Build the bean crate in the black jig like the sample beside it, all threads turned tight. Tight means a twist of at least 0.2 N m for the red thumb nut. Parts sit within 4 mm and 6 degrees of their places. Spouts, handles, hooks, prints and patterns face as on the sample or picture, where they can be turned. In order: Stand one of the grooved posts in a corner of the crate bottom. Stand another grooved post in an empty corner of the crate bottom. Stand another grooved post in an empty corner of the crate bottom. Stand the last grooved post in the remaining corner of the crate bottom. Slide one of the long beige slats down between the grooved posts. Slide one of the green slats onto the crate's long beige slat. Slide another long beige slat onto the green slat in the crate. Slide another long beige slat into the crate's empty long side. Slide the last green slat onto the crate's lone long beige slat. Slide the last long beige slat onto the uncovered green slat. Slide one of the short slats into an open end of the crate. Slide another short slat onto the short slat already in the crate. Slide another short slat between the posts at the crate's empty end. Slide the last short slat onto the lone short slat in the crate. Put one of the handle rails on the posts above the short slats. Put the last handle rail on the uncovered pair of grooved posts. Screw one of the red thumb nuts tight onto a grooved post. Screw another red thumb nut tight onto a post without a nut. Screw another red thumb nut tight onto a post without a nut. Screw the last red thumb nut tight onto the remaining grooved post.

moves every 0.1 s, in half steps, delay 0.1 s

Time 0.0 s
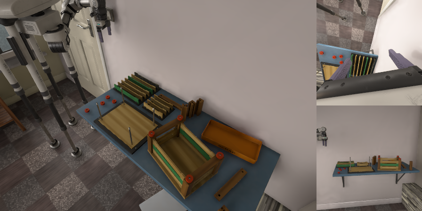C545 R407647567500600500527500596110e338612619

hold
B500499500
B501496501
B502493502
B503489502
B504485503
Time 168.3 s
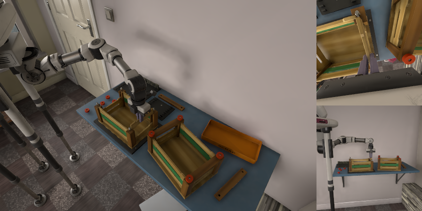C545 R476684408500600500575500434007e421622479

R500500500
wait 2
R500510500
R500526500
R500546500
R500560500e506536502
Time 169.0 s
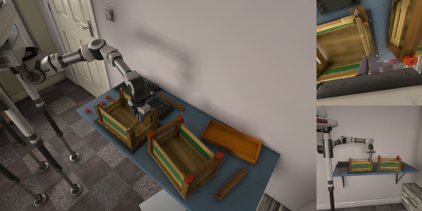C545 R476688408500600500575500434007e421624479

R500564500
R500562500
R500548500
R500530500
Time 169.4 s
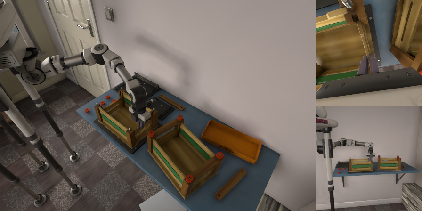C545 R476701408499600500575500434007e422631479

R500514500
hold
hold
hold
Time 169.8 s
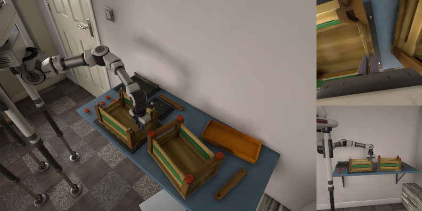C545 R476703408500600500575500434007e422632479

R500500500500500500500
hold
hold
hold
R500500500500500500513
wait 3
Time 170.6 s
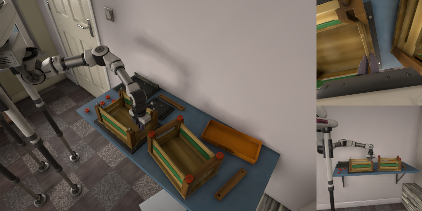C545 R476703408500600500575500434020e422632479

hold
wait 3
R500486500
R500466500
R500434500
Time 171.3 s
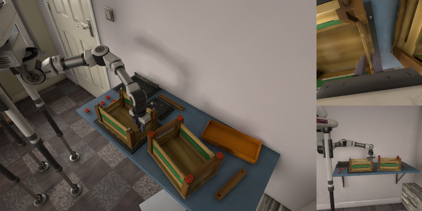C545 R476701408500600500575500434020e422630479

R500410500
R500398500
R499402502
R500424500
